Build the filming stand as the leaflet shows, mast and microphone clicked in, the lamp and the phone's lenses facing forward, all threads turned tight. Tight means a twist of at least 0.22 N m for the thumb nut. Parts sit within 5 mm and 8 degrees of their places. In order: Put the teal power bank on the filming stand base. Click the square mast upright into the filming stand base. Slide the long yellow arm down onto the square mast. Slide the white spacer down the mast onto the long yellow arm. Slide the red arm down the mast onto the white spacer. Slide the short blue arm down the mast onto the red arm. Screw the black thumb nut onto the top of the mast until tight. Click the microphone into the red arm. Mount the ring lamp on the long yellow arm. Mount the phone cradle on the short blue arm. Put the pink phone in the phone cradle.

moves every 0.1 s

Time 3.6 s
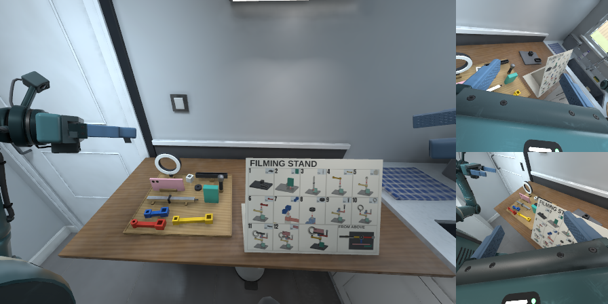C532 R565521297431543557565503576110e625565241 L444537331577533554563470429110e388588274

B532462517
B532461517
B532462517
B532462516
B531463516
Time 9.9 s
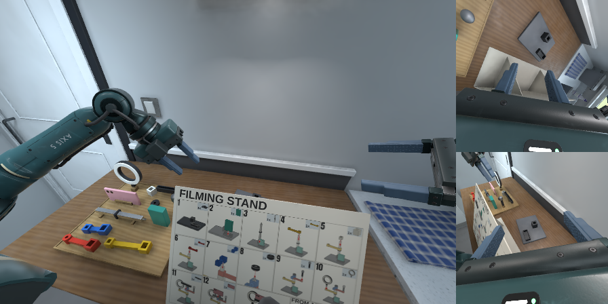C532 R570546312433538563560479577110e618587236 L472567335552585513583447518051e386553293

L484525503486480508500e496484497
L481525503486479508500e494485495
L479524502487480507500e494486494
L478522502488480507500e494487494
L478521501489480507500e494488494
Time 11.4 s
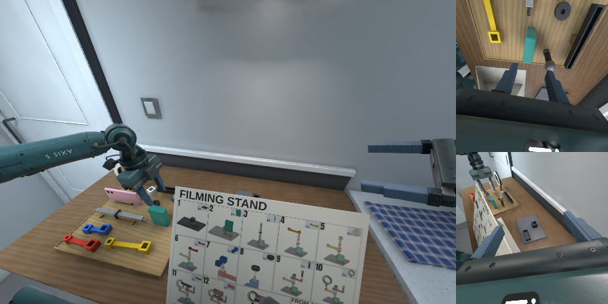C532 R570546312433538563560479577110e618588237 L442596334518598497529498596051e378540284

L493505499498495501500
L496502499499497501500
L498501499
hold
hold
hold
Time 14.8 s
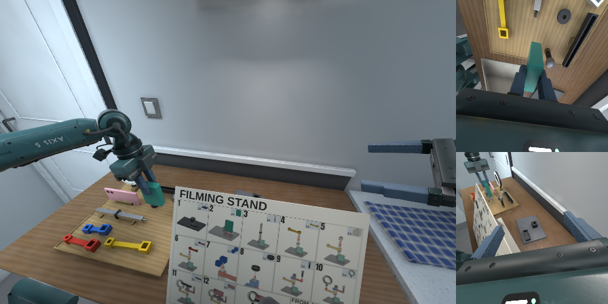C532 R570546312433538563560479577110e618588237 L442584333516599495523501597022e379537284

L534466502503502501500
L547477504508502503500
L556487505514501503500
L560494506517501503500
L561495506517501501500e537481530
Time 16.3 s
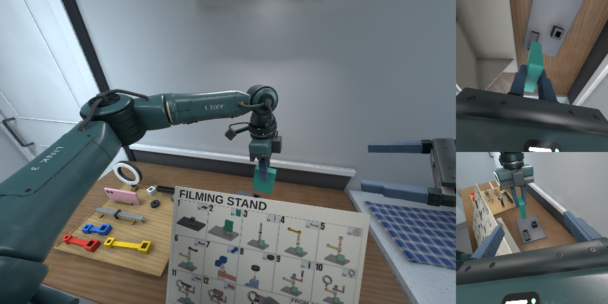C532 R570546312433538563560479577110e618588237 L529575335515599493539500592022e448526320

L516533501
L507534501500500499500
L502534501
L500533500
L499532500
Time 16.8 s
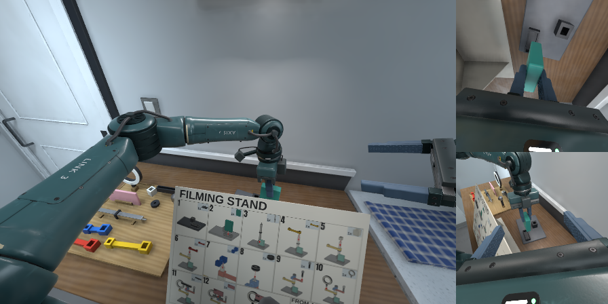C532 R570546312433538563560479577110e618588237 L535593335516598493540500592022e453535321

L499531500
L499524500
L500518500
L500509500
hold
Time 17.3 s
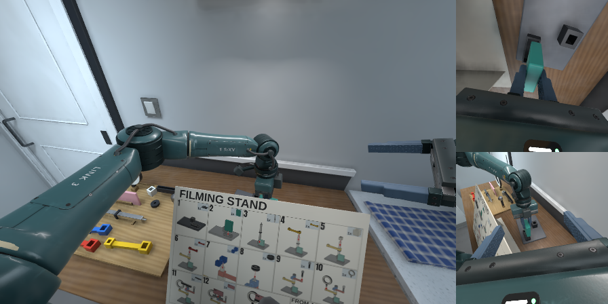C532 R570546312433538563560479577110e618588237 L534605335516598493540500592022e453541322

hold
hold
hold
L500502497500501501500
L500505494501502502500
L500508495
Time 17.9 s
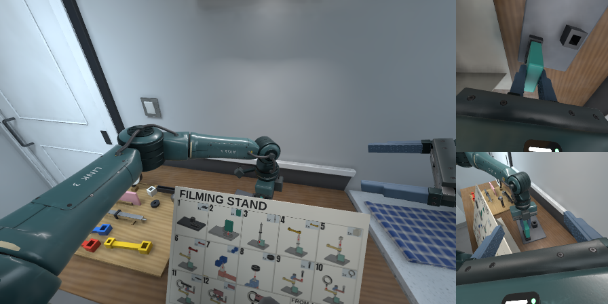C532 R570546312433538563560479577110e618588237 L534607334514599493541500591022e454542322

L500509498500501501500
L500509500
L500509500
L500509500
L500508499e502500500
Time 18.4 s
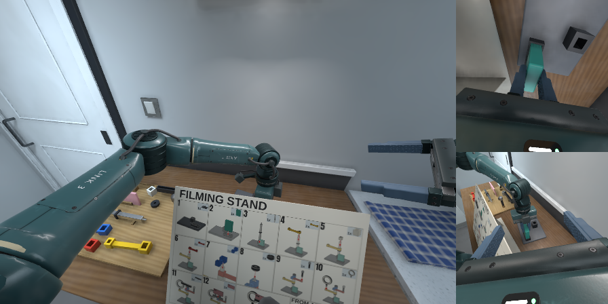C532 R570546312433538563560479577110e618588237 L534612333514599493542501591022e455544322

L500504500
hold
hold
hold
L500500500500500500510
hold
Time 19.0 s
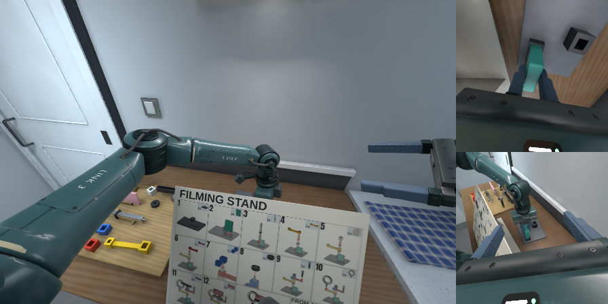C532 R570546312433538563560479577110e618588237 L534613334514599493542501591030e455544322

hold
hold
L500497500
L500490500
L500478500
L500466500
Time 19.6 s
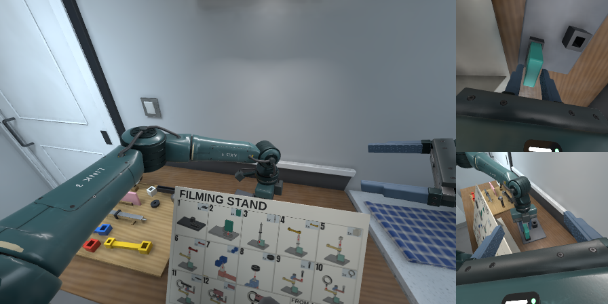C532 R570546312433538563560479577110e618588237 L534608333514599493542501591032e454541322

L500458500
L500456500
L498456500500501500500
L495454500500503501500
L484458500502510502500
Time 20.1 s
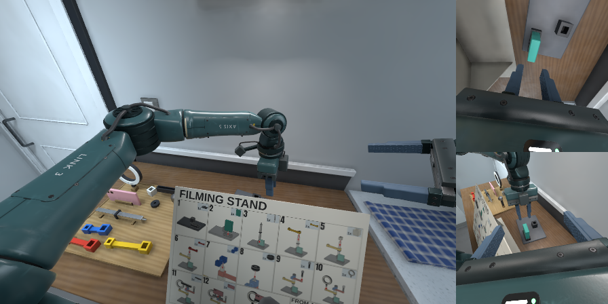C532 R570546312433538563560479577110e618588237 L533584333513599493544501590032e453530321

L469465501504519504500
L455477503508527505503
L447492505514533504500
L443502506517536503500
L443504505516537504500
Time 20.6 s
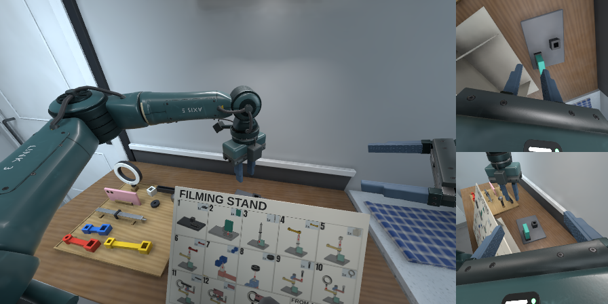C532 R570546312432538563560479577110e618588237 L510575335506599508582490556035e432523319

L443504504513538506500
L442504503508537510500
L441505503503537514500
L441505502500537516500
L441505502499537517500e465503479
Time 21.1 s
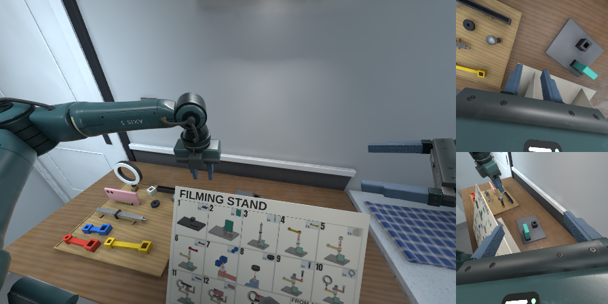C532 R570546312432538563560479577110e618588237 L478577337498598518599504488035e406527310

L440504502498537518500e466502477
L440503502497537518500e468505476
L440504502495537517500e470508475
L440504501492536519500e473509476
L439504501490534523500e480506480
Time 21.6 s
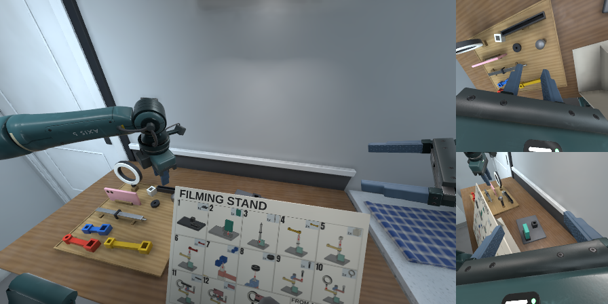C532 R570546312433538563560479577110e618588237 L445579338479596518563528428035e389530296

L438503501486532527500e487504486
L436502501482530531500e492502491
L437503501480528531500
L439505501480527529500
L448513501482523524500
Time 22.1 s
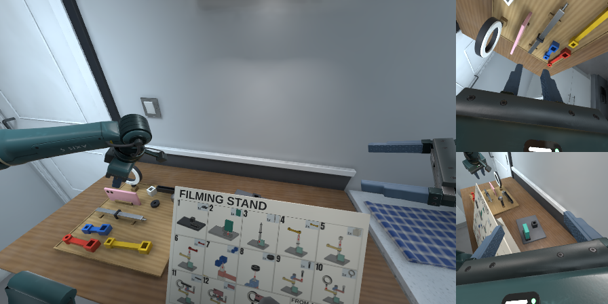C532 R570546312433538563560479577110e618588237 L412581339440579512501515401035e383533289

L462525501487517516500
L477534502492512509500
L489535501496506504500
L495535500499503501500
L499533501500501500500
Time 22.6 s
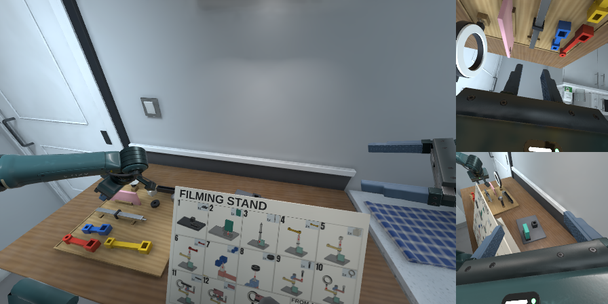C532 R570546312433538563560479577110e618588237 L400598339430571513481500402035e381538287

L500533500e505504508
L501533500e508504511
L500530500
L500523500
L500514500
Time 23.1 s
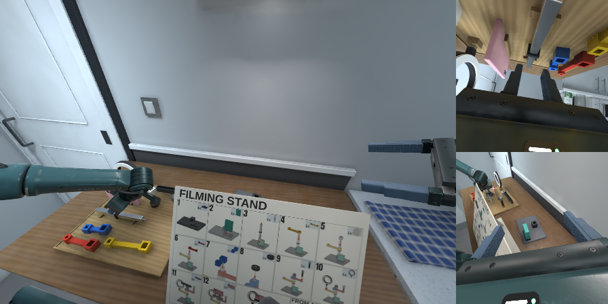C532 R570546312433538563560479577110e618587237 L399614339430570513481500402035e384541292

L501506500
hold
hold
L500505501
L500511501
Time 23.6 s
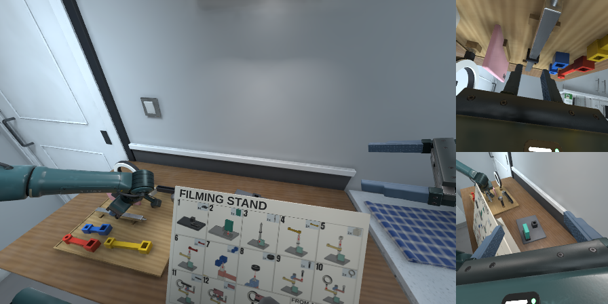C532 R570546312433538563560479577110e618587237 L400616339431571513481500402035e384542293

L499519501
L500523501
L500520500
L500513500
L500507500
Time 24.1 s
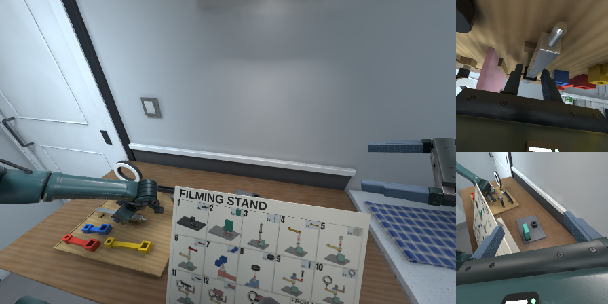C532 R570546312433538563560479577110e618587237 L400626340430571513481500402035e387545296

hold
hold
L500499500500501499465
hold
L500500500500500500500
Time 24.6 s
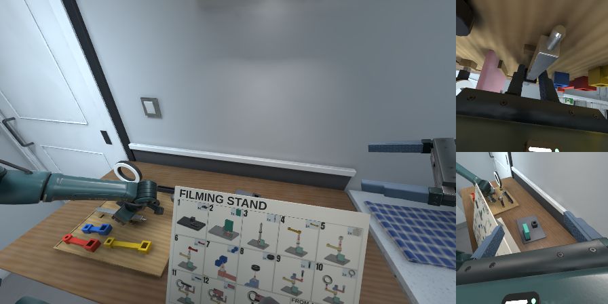C532 R570546312433538563560479577110e618587237 L400626340431571514480500402022e387545295

L500500500
hold
hold
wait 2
L500493500
L500483500
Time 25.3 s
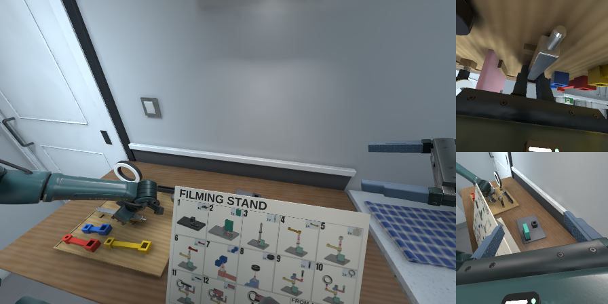C532 R570546312433538563560479577110e618587237 L400625339431571514480500402015e387545295

L500470500
L500460500
L500455501
L501454500
L506454501499500499500e496486493
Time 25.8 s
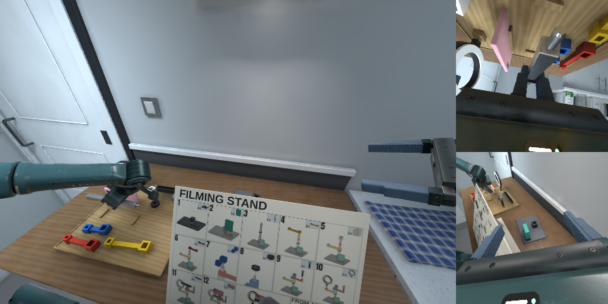C532 R570546312433538563560479577110e618587237 L400604340431571514480500402015e382540289

L514456502499500495500
L529462504498502488500
L545472507497504480500
L559485510500507472500
L569496512503509466500
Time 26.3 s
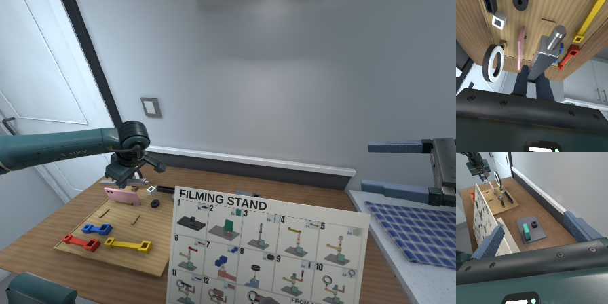C532 R570546312433538563560479577110e618587237 L419587342456588515475504403015e382534289

L571500512506509467500e502499503
L571499512508508472500e506497508
L570498512507506479500e515495518
L568499511503503486500e525493528
L567500510499501490500e536493535
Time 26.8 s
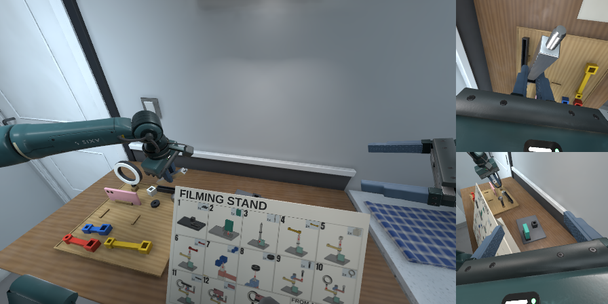C532 R570546312433538563560479577110e618588237 L456587348501596527469526408015e390531297

L567500509496501491500e539494534
L566499508494502489500e542496531
L566499508491503487500e540502527
L567499506485504483500
L570499505480506479500
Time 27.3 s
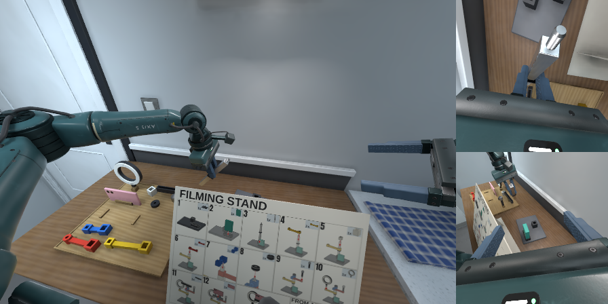C532 R570546312433538563560479577110e618588237 L492586352523597510470517406015e412532314

L569498505478509474500
L568497504478510470500
L563499505483507472500
L554502505488504477500
L533509504494502486500
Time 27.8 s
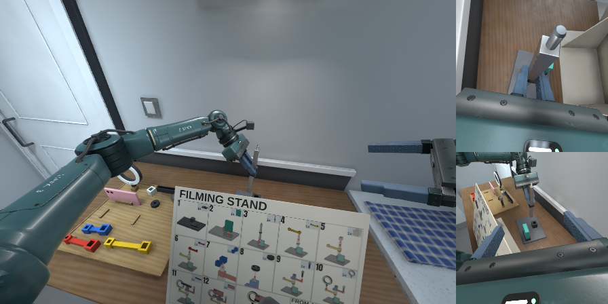C532 R570546312433538563560479577110e618588237 L527584354563573473460501408015e434548321

L514514502
L503511501500500499500
hold
hold
hold
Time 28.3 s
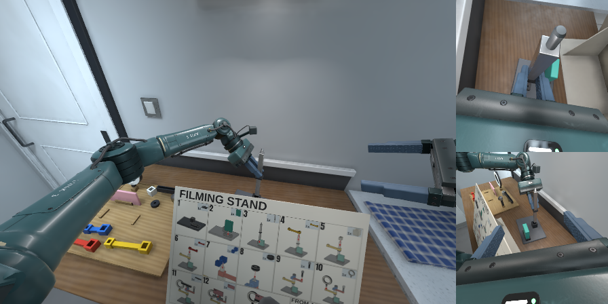C532 R570546312433538563560479577110e618588237 L530589355566569471459501409015e437552321

L500503500500500501500
L500507499500501503500
L501509499
L501508499
L500508499
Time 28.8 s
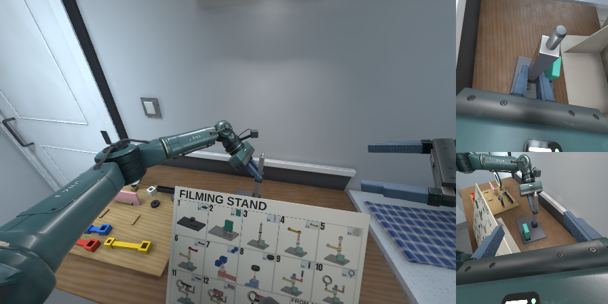C532 R570546312433538563560479577110e618588237 L531592354564571470458500409015e438552321

L499506500
L500505500
hold
hold
hold
L500504500
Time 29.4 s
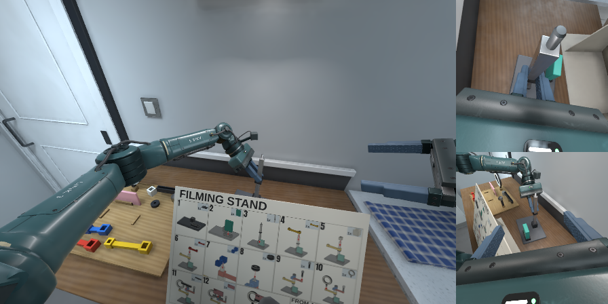C532 R570546312433538563560479577110e618588237 L531594354564571470458500409015e438553321

L500509500
L500513500
L500513500
L500511500
L500508500
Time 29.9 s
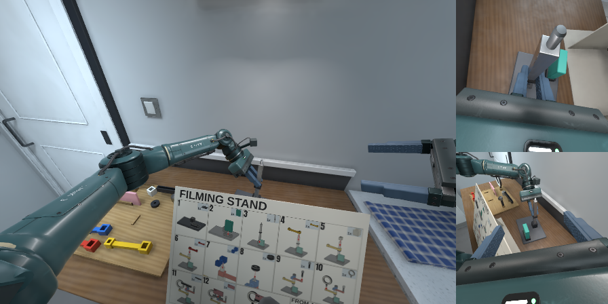C532 R570546312433538563560479577110e618588237 L531600354564570470458500409015e439556321

hold
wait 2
L499505500500500501500
L499509500500500502500
L499513499500500503500
L499518499500500504500
